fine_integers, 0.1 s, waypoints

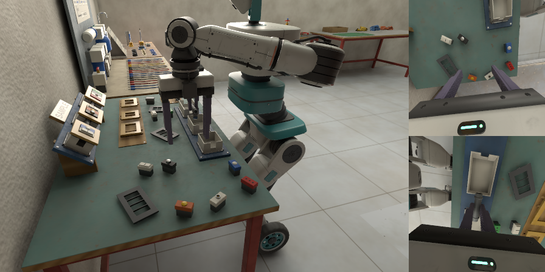R 320 -36 78, 0 0 -100, 100 3 0, 18. L 429 420 188, 0 0 -100, -100 -3 0, 88. Base. Camera 531 987 508, -22 -85 -49, -97 25 -1
31957,-3630,7814,21800,22552,-17,1833,42927,42003,18783,22546,-21861,-2,8790,0,0,0

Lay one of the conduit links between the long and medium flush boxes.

31966,-3631,6819,21847,22495,-43,0,42956,41942,18767,22448,-21972,-35,8790,-1,3,2
